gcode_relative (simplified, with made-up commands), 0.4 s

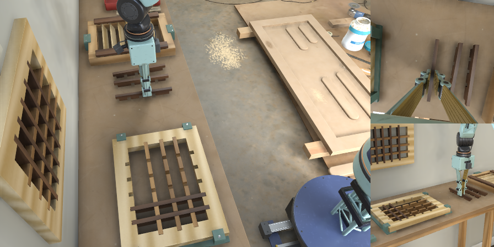R 826 -453 34, 0 0 -100, 1 -100 0, 11. Camera 861 376 825, -14 -62 -77, -98 21 1

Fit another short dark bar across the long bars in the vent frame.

G91 G1 X-0.3 Y3.0 Z30.2 A0.0 B0.0 C1.5 S0.0
